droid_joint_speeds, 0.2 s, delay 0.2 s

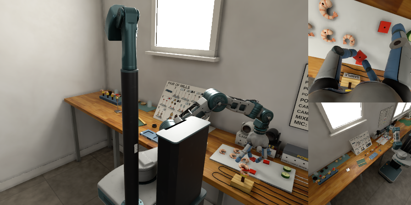R joints 102 25 42 72 0 65 77, -269 -541 922, -1 0 -100, -91 42 0, 28, tips 0 -24 157, 112 0 148, 0 23 157, -117 0 145. Torso joints 587. Base. Camera -510 521 1558, 66 -68 -33, -71 -70 2

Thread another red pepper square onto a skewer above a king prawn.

[-0.29, 0.05, -0.55, 0.43, 0.02, 0.11, 0.28, 0.92, 0.000, 0.000, 0.000, 0.000, 0.000, 0.000, 0.000, 0.000, 0.000, 0.000, 0.000, 0.000, -0.007, 0.000, 0.000, 0.00]
